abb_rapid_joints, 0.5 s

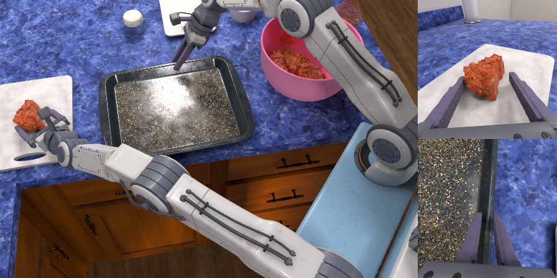R joints 13 58 63 35 49 98, 912 -224 30, 33 37 -87, 74 -67 -1, 20. L joints 2 80 42 138 15 37, 1101 167 31, 93 -15 -35, -16 -99 0, 80. Torso joints 732. Camera 348 422 905, 31 -45 -83, -82 -57 0
T_ROB_R: MoveAbsJ [13.1,58.3,62.6,35.1,49.4,98.3], vmax, fine, tool0;
T_ROB_R: g_MoveTo 20.0;
T_ROB_L: MoveAbsJ [1.8,80.2,41.7,137.7,15.2,37.5], vmax, fine, tool0;
T_ROB_L: g_MoveTo 80.0;
Set_torso [731.9];

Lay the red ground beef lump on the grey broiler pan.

T_ROB_R: MoveAbsJ [12.8,58.8,62.6,35.0,49.0,98.2], vmax, fine, tool0;
T_ROB_R: g_MoveTo 0.0;
T_ROB_L: MoveAbsJ [1.7,84.4,32.9,124.5,12.0,51.2], vmax, fine, tool0;
T_ROB_L: g_MoveTo 43.0;
